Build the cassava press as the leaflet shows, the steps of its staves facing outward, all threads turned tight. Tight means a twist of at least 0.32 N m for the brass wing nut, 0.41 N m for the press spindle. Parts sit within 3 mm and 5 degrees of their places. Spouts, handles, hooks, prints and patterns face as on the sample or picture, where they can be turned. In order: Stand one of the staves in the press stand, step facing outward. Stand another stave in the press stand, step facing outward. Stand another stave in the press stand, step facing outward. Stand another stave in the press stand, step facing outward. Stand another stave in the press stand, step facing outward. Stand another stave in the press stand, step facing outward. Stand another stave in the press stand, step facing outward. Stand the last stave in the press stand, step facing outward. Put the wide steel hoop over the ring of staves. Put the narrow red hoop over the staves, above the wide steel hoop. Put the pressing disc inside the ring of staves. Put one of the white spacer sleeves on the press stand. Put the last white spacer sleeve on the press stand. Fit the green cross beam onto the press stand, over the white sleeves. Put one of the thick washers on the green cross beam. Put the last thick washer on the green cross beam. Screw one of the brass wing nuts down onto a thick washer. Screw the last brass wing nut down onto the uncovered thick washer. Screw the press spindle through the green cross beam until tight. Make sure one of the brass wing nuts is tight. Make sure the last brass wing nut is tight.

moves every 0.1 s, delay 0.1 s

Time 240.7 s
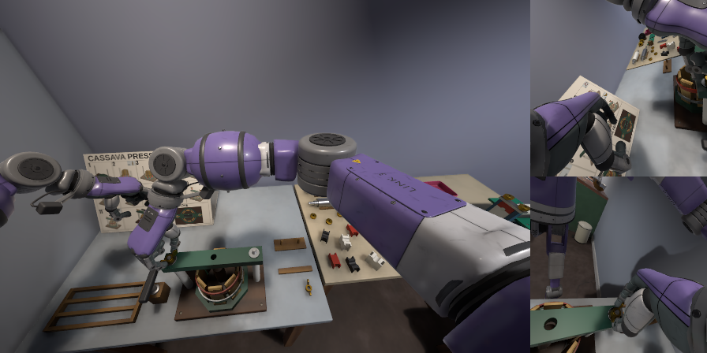C540 R444600297500600500455500411009t511529623i517564625m507544575r490540566e525545314 L411599330500600500432500427021t517478606i517428608m506456574r490460566e383542241

R500497500500486499500t512494501i496507501 L513499503
R501490500500494499500i496504501
R501483500i497503500 L502500501
R501480500t504501500i498500499
R500484499t496503500i500497499 L500500500
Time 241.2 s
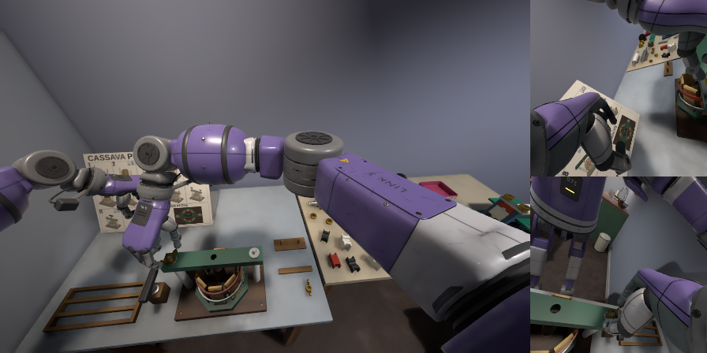C540 R444594297500600500472500404020t524522625i514571626m507544575r490540566e519542312 L415599332500600500432500427021t517478606i517428608m506456574r490460566e384542244

R499492500t493504500i501496500
Rt493503500i501497500
Rt495502500
hold
B498501500
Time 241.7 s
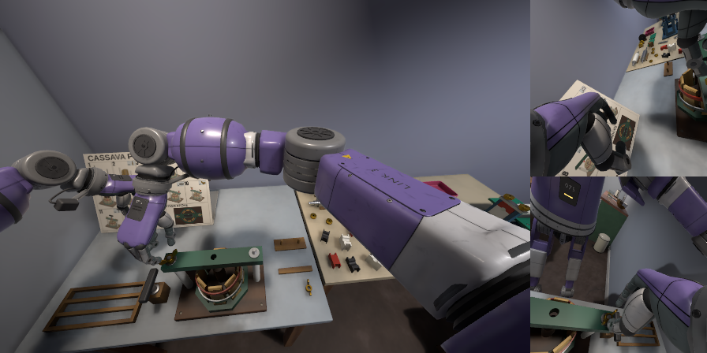C540 R444592297500600500472500404015t515526625i515567626m507544575r490540566e519541312 L415599332500600500432500427021t517478606i517428608m506456574r490460566e384542244

R500500500 B490506500
B479514500
B467522501
B458528501
B453531501
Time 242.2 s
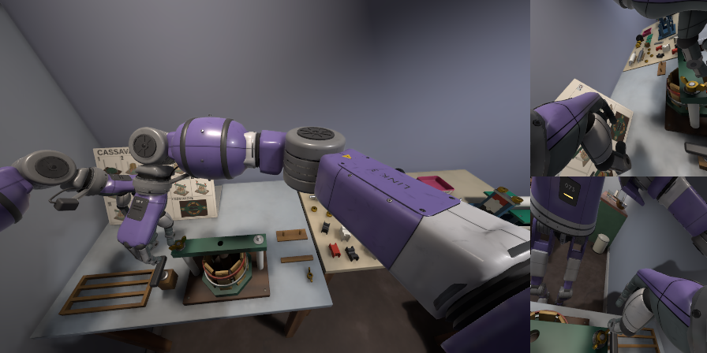C540 R444592297500600500472500404014t515526625i515567626m507544575r490540566e519541312 L415599331500600500432500427021t517478606i517428608m506456574r490460566e384542244

B453531500
B457528500
B465522500
B475516501
B488508501
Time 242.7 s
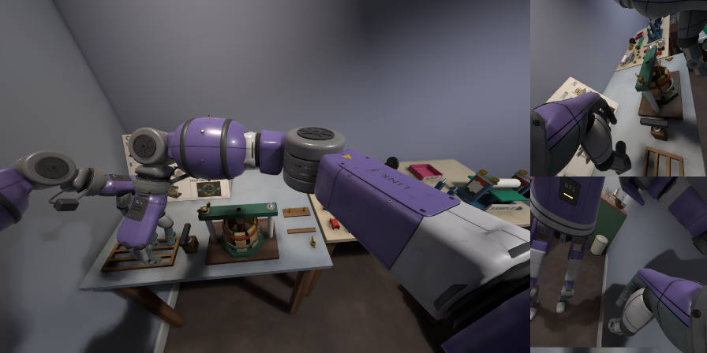C540 R444592298500600500472500404014t515526625i515567626m507544575r490540566e519542314 L415599332500600501432500427021t517478606i517428608m506456574r490460566e384542245

hold
hold
hold
hold
hold
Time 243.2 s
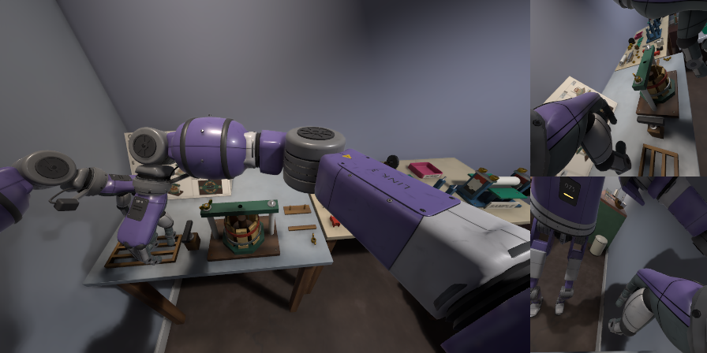C540 R444592297500600500472500404014t515526625i515567626m507544575r490540566e519541312 L415599331500600500432500427021t517478606i517428608m506456574r490460566e384542244

hold
hold
hold
hold
R507502501t500498500i500502500
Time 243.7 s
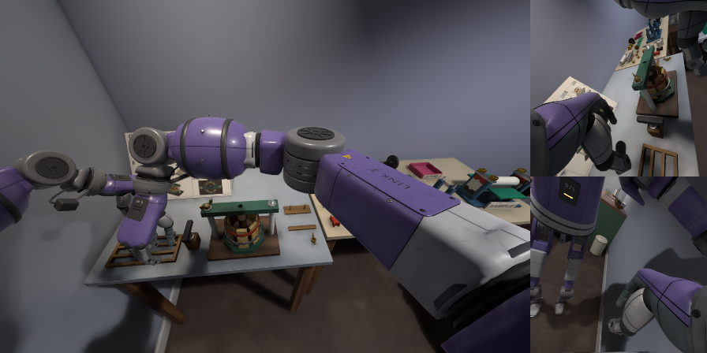C540 R444592297500600500472500404014t515526625i515567626m507544575r490540566e519541312 L415599331500600500432500427021t517478606i517428608m506456574r490460566e384542244

R516506503500502500500
R531511506500507500500
R545515508500512500500e556508511
R556519511500521500500e573508508
R561522512499529500500e584507500
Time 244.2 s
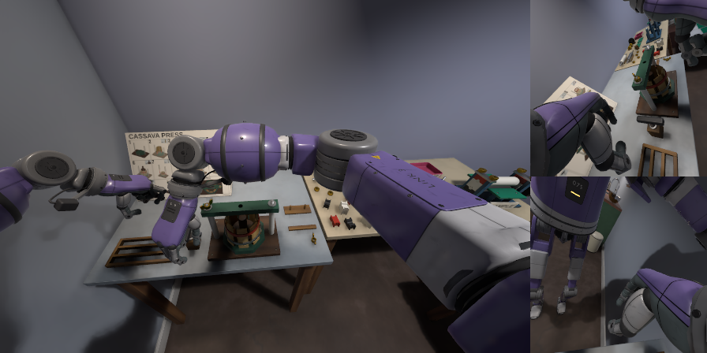C540 R459597300500600501459500409017t515525625i515569626m507544575r490540566e534544316 L415599331500600500432500427021t517478606i517428608m506456574r490460566e384542244

R563523514499532500500e585506491
R563523515500533500500e583504481
R563524517500533500500e577502473
R561523519500533500500e569499467
R561526521499533500500e561498464
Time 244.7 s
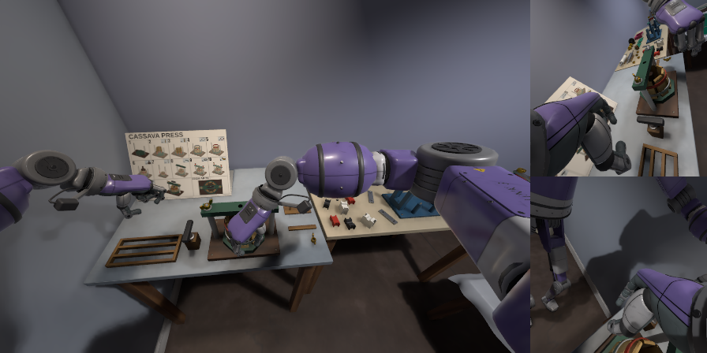C540 R496611310500600500411500455017t515525625i515569626m507544575r490540566e585547306 L415599332500600500432500427021t517478606i517428608m506456574r490460566e384542244

R559524524500532500500
R559525527500533499500
R555525530500532499500
R555527533500533500500
R552526533500531500500
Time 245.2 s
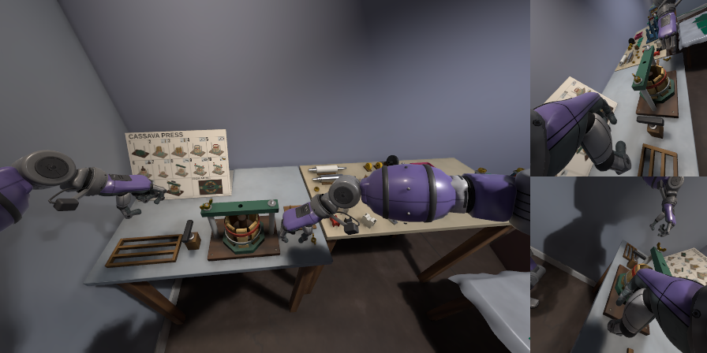C540 R523623323500600499400500508017t515525625i515569626m507544575r490540566e604545291 L415599332500600500432500427021t517478606i517428608m506456574r490460566e384542244

R547527530500524500500
R538527524501516499500
R525523516501509499500e499503501
R513517508
R504509504
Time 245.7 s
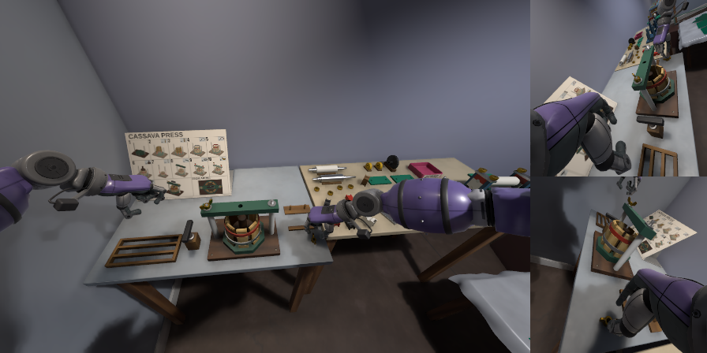C540 R543636335500600500409500541017t515524625i515569626m507544575r490540566e609546284 L415599331500600500432500427021t517478606i517428608m506456574r490460566e384542244

hold
hold
hold
hold
R499505500500501500500
R499509499
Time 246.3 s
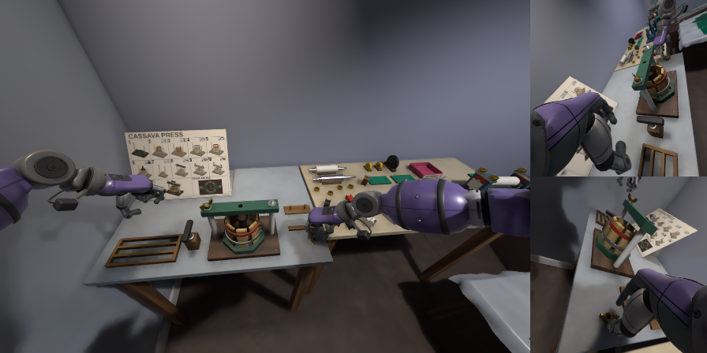C540 R544638336500600500409500541017t515525625i515569626m507544575r490540566e608547285 L415599331500600500432500427021t517478606i517428608m506456574r490460566e384542244

R499513499
R500515500t500505500i500496500
R499513500t500507500i500494500
R500510500i500494500
Rt500506500i500494500
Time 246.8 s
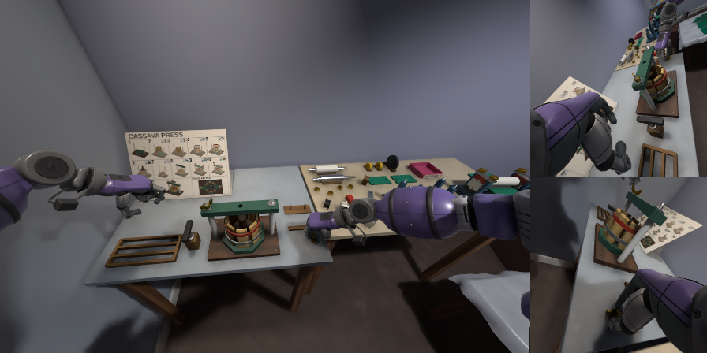C540 R543645336500600500409500541010t515530625i515565626m507544575r490540566e606550286 L415599331500600500432500427021t517478606i517428608m506456574r490460566e384542244

R500502500t500506500i500494500
Rt500506500i501494500
R500500500t501504499i501495499m500500499
Rt501505498i501494498m500500497r500500498
Rr500500497
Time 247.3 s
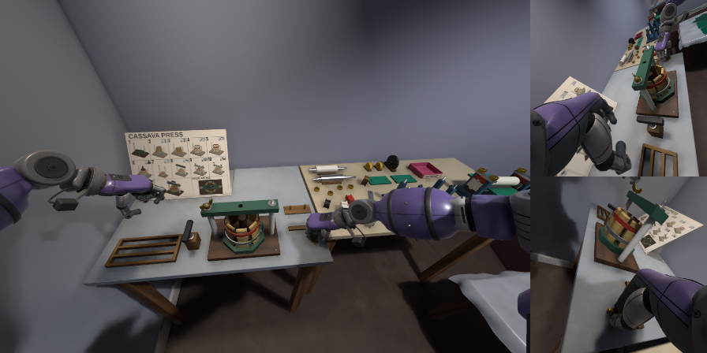C540 R544645336500600500409500541005t515533625i516561626m507544574r490540566e606551287 L415599331500600500432500427021t517478606i517428608m506456574r490460566e384542244

R500499500t500505498m500500497r500500497
R500494500i500496498m500500497r500500497
R499487501
R494476505500502500500
R486466511500506500500
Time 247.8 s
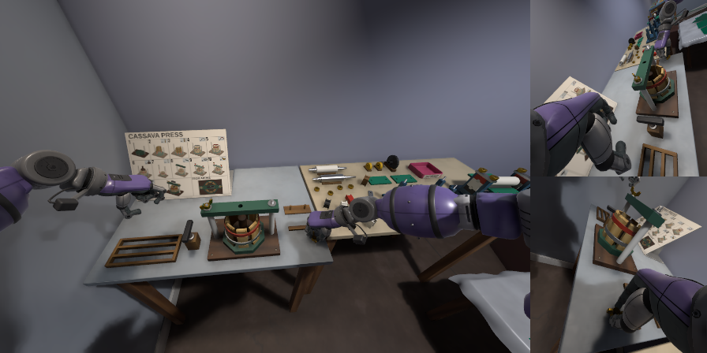C540 R542640337500600500409500542005t515533624i515561625m507544570r490540561e607548286 L415599331500600500432500427021t517478606i517428608m506456574r490460566e384542244

R478459517500510500500
R471456521500514500500
R466454520500516500500
R464454516500516500500e488490516
R463453509500517501500e487491516
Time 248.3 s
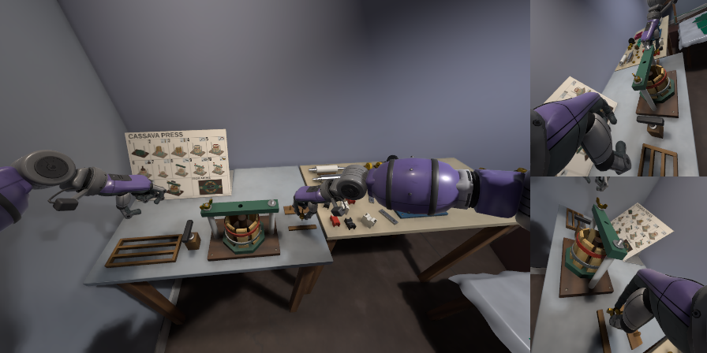C540 R529619345500600500420500560005t515533624i515561625m507544569r490540561e605544290 L415599331500600500432500427021t517478606i517428608m506456574r490460566e384542244

R462454501500517501500
R463457493500515500500
R465460489500514500500
R471471489500510500500
R477482491500506500500
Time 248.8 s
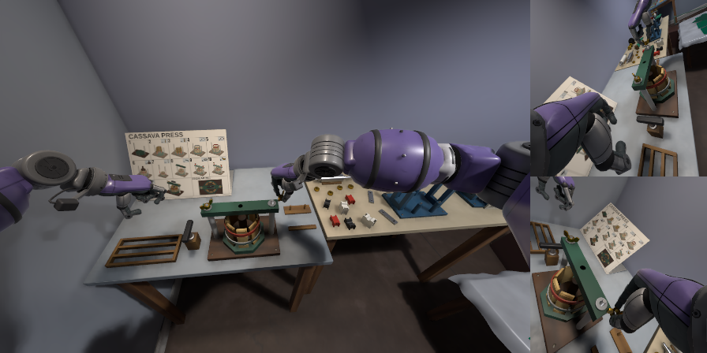C540 R508595343500600501441499581005t515533624i515561625m507544569r490540561e595540301 L415599331500600500432500427021t517478606i517428608m506456574r490460566e384542244

R486495495
R493504497
hold
hold
R500501500
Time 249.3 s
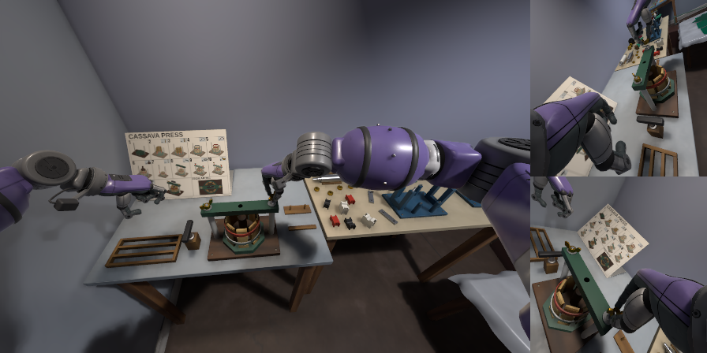C540 R504594342500600501443499582005t515533624i515561625m507544569r490540561e592541303 L415599331500600500432500427021t517478606i517428608m506456574r490460566e384542244

hold
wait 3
R500501499
R500503498
hold
hold
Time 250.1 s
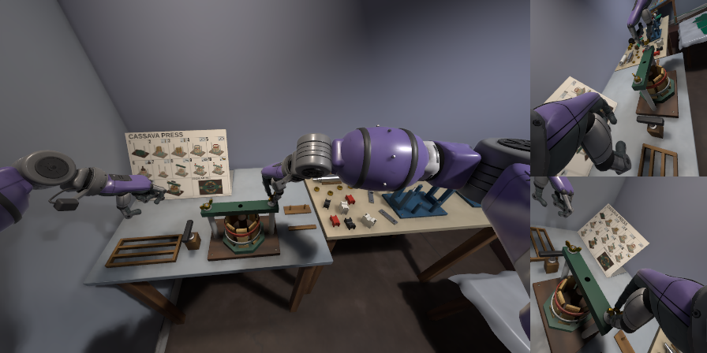C540 R504595341500600501443499582005t515533624i515561625m507544569r490540561e592541303 L415599331500600500432500427021t517478606i517428608m506456574r490460566e384542244

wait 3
R500501500
R500502500
R500503500
R500504501
R500505500
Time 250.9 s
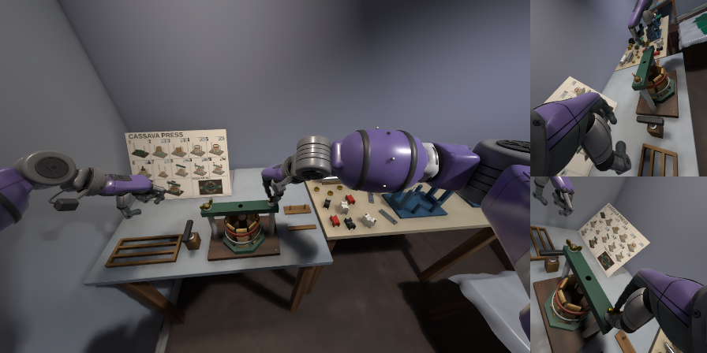C540 R504597341500600501443500582005t515533624i515561625m507544569r490540561e592542303 L415599331500600500432500427021t517478606i517428608m506456574r490460566e384542244

R500504500
R500502500
R500501500
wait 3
R500501500t501508498i501491498m500500498r500501499
R500502500499501500500t502512497i502488497m500500497r500501498
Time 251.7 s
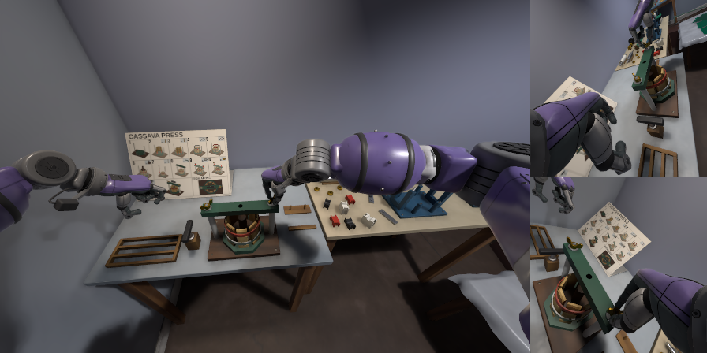C540 R505598341500600501443499582005t515533624i515561625m507544569r490540561e592543303 L415599331500600500432500427021t517478606i517428608m506456574r490460566e384542244

R500502500499506500500r500501497
R500502499500513500500i502488496m500500497
R500502499500524500500m500500497r500501498e487503508
R500502500500534500500m500500497r500501498
R500502500500539500500
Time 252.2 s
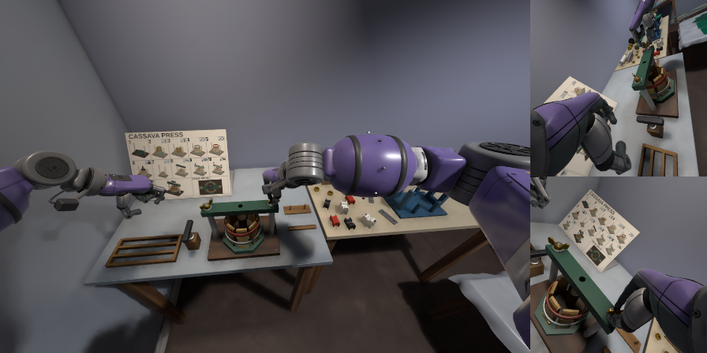C540 R504598341500600500466500594004t514534624i516560626m507544565r490542557e589544304 L415599332500600500432500427021t517478606i517428608m506456574r490460566e384542244

R500502500500537499500t502509497i501491497m500501499
R501502500500529499500t501503499i500497499m500500501r500500501
R501501499500519500500t501500500i500501500e484502507
R506498498500507500500t501499500i500501500
R511495496500496499500t501498500i500502500
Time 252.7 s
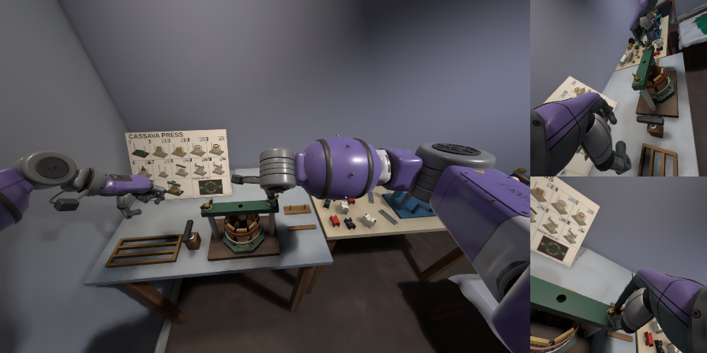C540 R505598341500600500515500599006t514533624i516563626m507544565r490542557e578547310 L415599331500600500432500427021t517478606i517428608m506456574r490460566e384542244

R514495489500489499500t500497500i500501500
R513497482500486500500t500494500i499504499m500500502r500499501
R506500477500484500500t500490500i499509499r500498504
R498500477500483500500t501489500i500510499m499500506r500499505
R490500482499483500500i500507499m499499507r500499506
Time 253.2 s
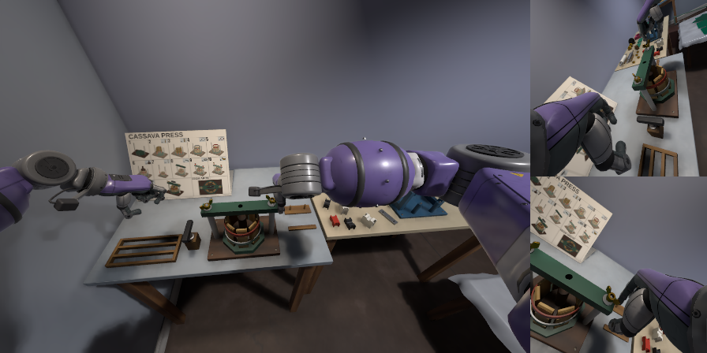C540 R509597333500600501492499600020t514525624i514575626m507544566r490541560e586545306 L415599332500600500432500427021t517478606i517428608m506456574r490460566e384542244

R484500491499483500500i501501499m500500506
R482500501500482501500i502498499m500500503r500500503
R484501511500483501500m500500502
R491501519500483500500i502499501r500500501e504492499
R502501523500483500500i501501501
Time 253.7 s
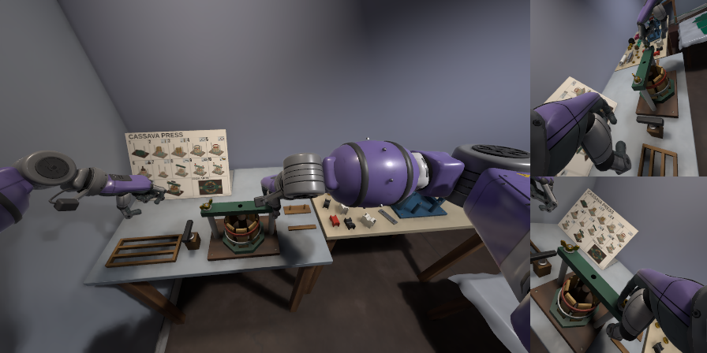C540 R503597333500600500462500593026t515519624i515575624m506543574r490541566e588545305 L415599332500600500432500427021t517478606i517428608m506456574r490460566e384542244

R513500522500483500500
R521500516500484500500i500502501
R524500508500484501500
R525500500500484501500i499502501
R521500492500484500500i498500500
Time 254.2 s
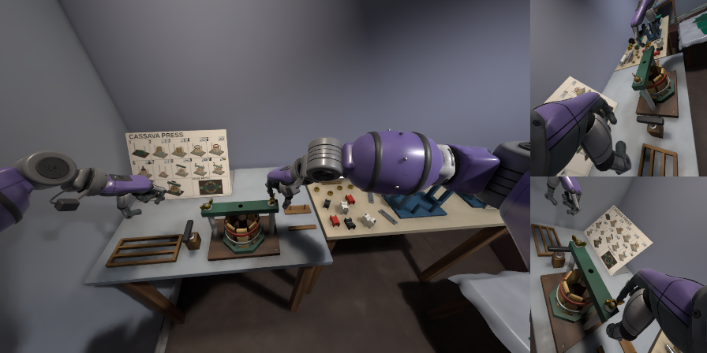C540 R511597340499600500433500574028t515519624i516579626m506543574r490540566e599540297 L415599332500600500432500427021t517478606i517428608m506456574r490460566e384542244

R514500486500484500500i498497500
R503501484500484500500i499494499
R494501484499484500500i500491499
R485501489499483500500i502490499
R481501498499483499500
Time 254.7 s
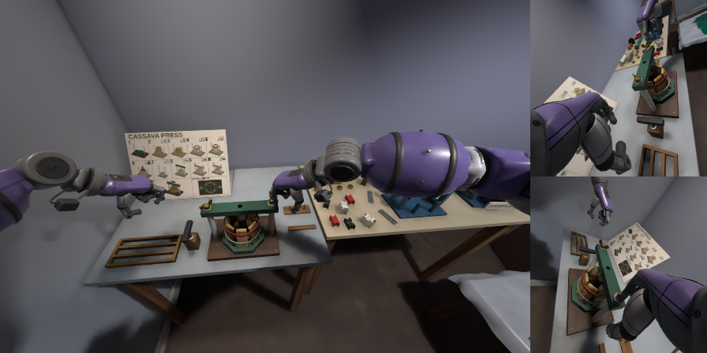C540 R513597334499600500416499554026t515519624i514576625m506543574r490540566e603539293 L415599332500600500432500427021t517478606i517428608m506456574r490460566e384542244

R481501508499482499500i501498500
R486501518500483500500i501502501
R495501523500484500500i500504501
R503500525500484500500i500505501e487499511
R508500519500487500500i499505501e493498506
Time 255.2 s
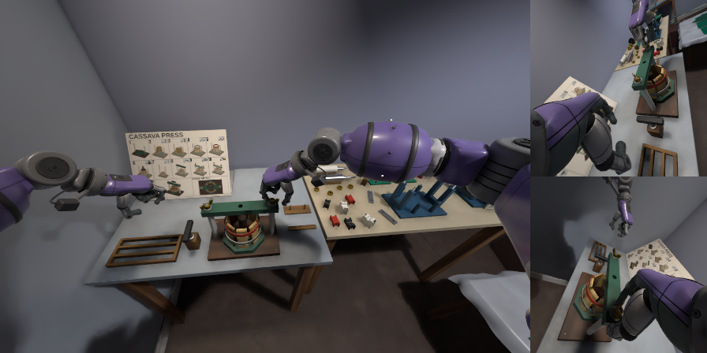C540 R507598342500600499402500522023t515519624i516571625m506543574r490540566e594540302 L415599332500600500432500427021t517478606i517428608m506456574r490460566e384542244

R510500514501491500500i499505501
R507500507501495500500
hold
Ri499499499
Ri499498499
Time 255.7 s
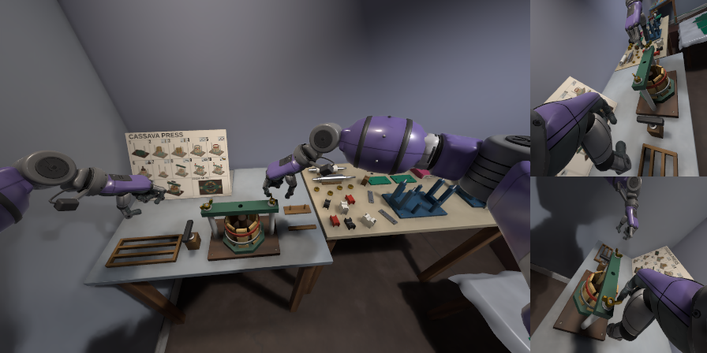C540 R509597345499600500401499513027t515519624i516577626m506543574r490540566e593540302 L415599332500600500432500427021t517478606i517428608m506456574r490460566e384542244

hold
Ri499497499
hold
Ri499496500
hold
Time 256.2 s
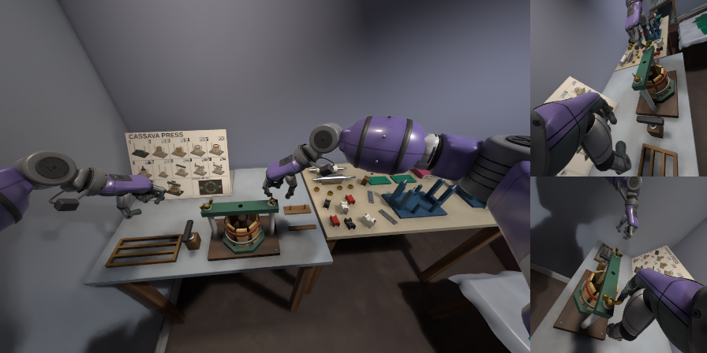C540 R509598345500600500401500513026t515519624i515576625m506543574r490540566e593540302 L415599332500600500432500427021t517478606i517428608m506456574r490460566e384542244

R502500501i500496500
R506500502500498500500
R511500501500496500500
R516500496500494500500
R518500489500493500500i500496499
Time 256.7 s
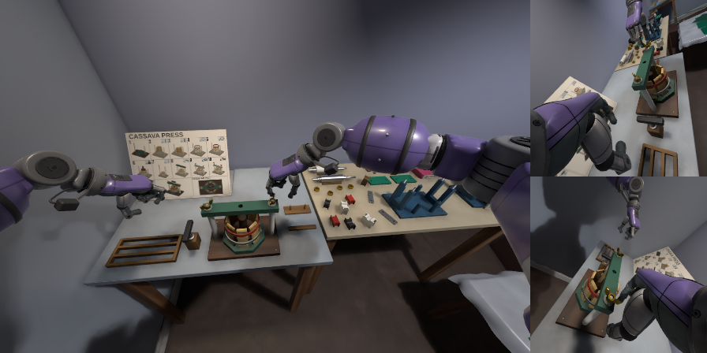C540 R513597345500600500400500508027t515519624i514577626m506543574r490540566e595540301 L415599332500600500432500427021t517478606i517428608m506456574r490460566e384542244

R512501482499491500500i500494499
R501501479499491500500i501493499
R488501482499491500500
R479501489500491500500
R476501502500490500500i501501501
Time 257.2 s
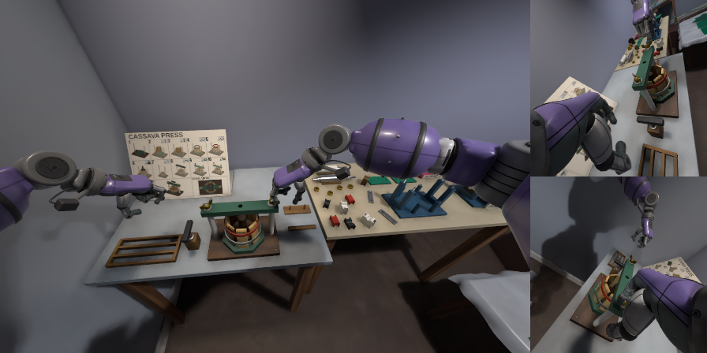C540 R512598338499600500400499494022t515519624i515568624m506543574r490540566e595541300 L415599332500600500432500427021t517478606i517428608m506456574r490460566e384542244

R479501513500490499500i501503501
R490501521500491500500i500506501e477501516
R500500525500491500500i499507501
R513501521501492500500i498507501
R520501513501492500500
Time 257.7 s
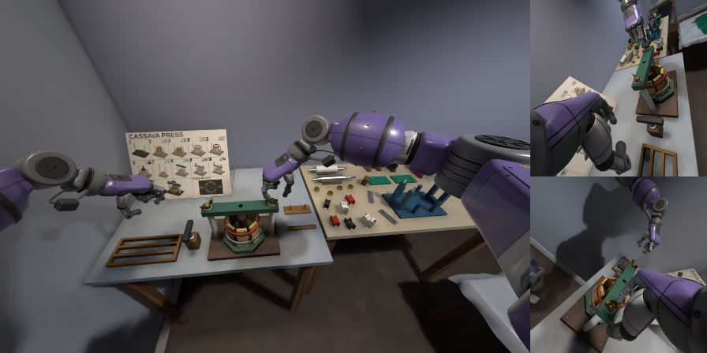C540 R508598346500600499402500478026t515519624i516575626m506543574r490540566e587542307 L415599332500600500432500427021t517478606i517428608m506456574r490460566e384542244

R522501501500492500500
R518501489500491500500i499495500
R509501481500491499500i500492500
R498501475499490499500i502492500
R485501482500491500500i501495499
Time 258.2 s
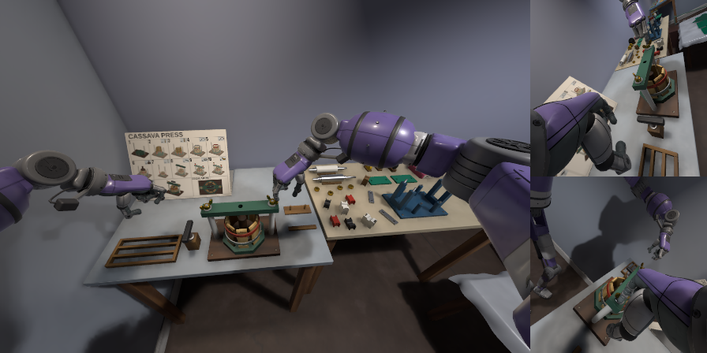C540 R515598343500600500407500464026t515519624i514575626m506543574r490540566e589542304 L415599331500600500432500427021t517478606i517428608m506456574r490460566e384542243

R477501493500490500500i501499499
R476501507500490500500i501502500e473500516
R481501517500491500500i500505501
R492500523500492500500
R502500525500492500500i499506501
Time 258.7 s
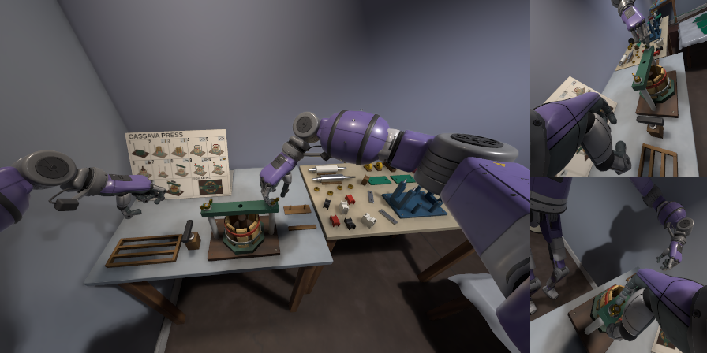C540 R506598344499600499414499449024t515519624i516572625m506543574r490540566e580543310 L415599332500600500432500427021t517478606i517428608m506456574r490460566e384542244

R508500520500493500500i499503500
R510500511501496500500
R508500505501498500500i499497499
Ri499494499
Ri499493500
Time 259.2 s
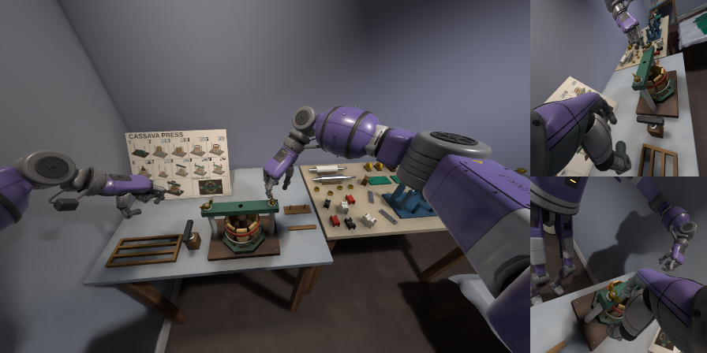C540 R509598350499600500419499441028t515519624i514580625m506543574r490540566e573543313 L415599332500600500432500427021t517478606i517428608m506456574r490460566e384542244

Ri500492500
Ri501492500
Ri501492499
Ri501492499
hold
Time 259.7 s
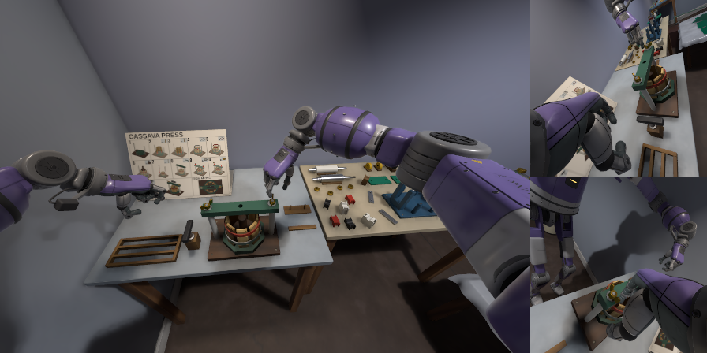C540 R509598350499600500419499441026t515519624i514576625m506543574r490540566e573543312 L415599332500600500432500427021t517478606i517428608m506456574r490460566e384542244

Ri501493499
hold
hold
hold
Ri501495500
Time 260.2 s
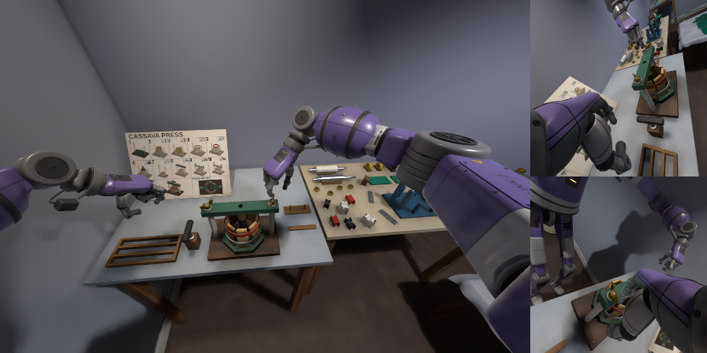C540 R509598350499600500419499441025t515519624i515573625m506543574r490540566e573543312 L415599331500600500432500427021t517478606i517428608m506456574r490460566e384542244

R503500501500498500500
R506500501500494500500i501496500
R508500499500488500500
R510500495500481499500
R509500490500477499500
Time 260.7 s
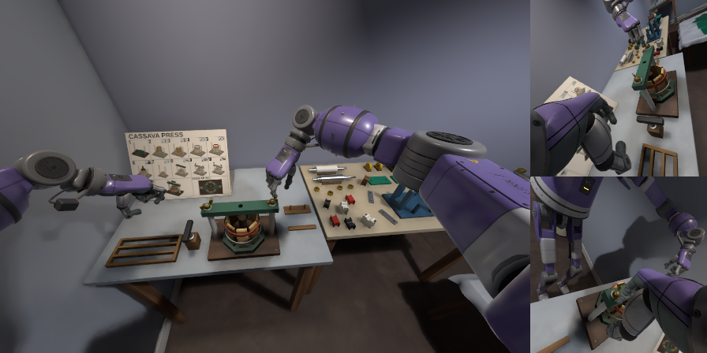C540 R512598350499600500430499428024t515519624i515572625m506543574r490540566e571543313 L415599331500600500432500427021t517478606i517428608m506456574r490460566e384542244

R503500485500476500500i500498499e491497503
R494501483500476500500i500501500e487497504
R484501485500475500500i500504500e478498507
R480501490500477500500i500506501
R481500496500483499500i499507501
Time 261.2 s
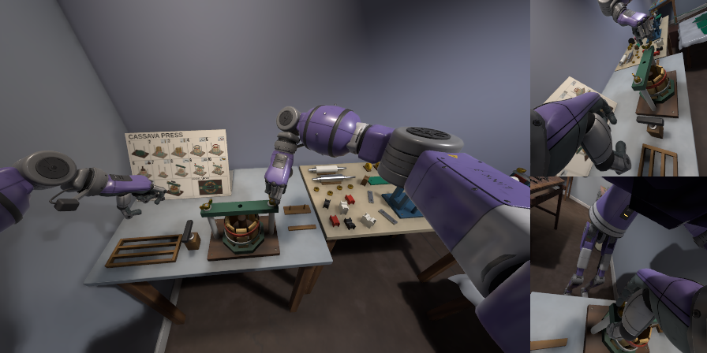C540 R509598343499600500468499405023t515519624i516569625m506543574r490540566e562542316 L415599331500600500432500427021t517478606i517428608m506456574r490460566e384542244

R485500499500488500500t500505500i499499501
R489501499500494500500t500506500i499497500
R493502499t500506500i499496500
R495503500500502500500t500505500i499497500
R497504500500506500500t500501500i499500500
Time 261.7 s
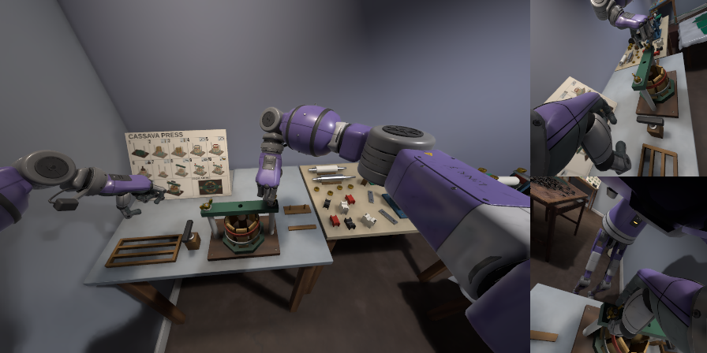C540 R504598342500600499479499402015t515525624i516566625m506543574r490540566e556543317 L415599331500600500432500427021t517478606i517428608m506456574r490460566e384542244

R498504499500511500500t500506499i500495499m500500499r500500499
R500503498501516500500t501512497i501488497m500500497r500500497
R502501498501521500500t502518494i503483494
R504501498500528500500t501511496i502488496m500500497r500500497e531500492
R503501499499538501500t502511497m500500497r500500497e539499489
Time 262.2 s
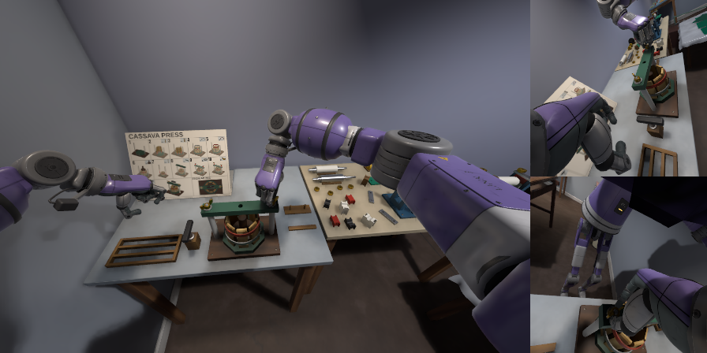C540 R504600341500600500453500412005t514532623i517560623m506543571r490540563e562544315 L415599331500600500432500427021t517478606i517428608m506456574r490460566e384542244

R502500499500546500500t504513496i501490497m500500497
R502500499500549500500t505513496m500500497r500500497
R501500500500551500500t506516495i501486496m500500497
R501500500500551501500m500500497r500501497e538492480
R501500499500549501500
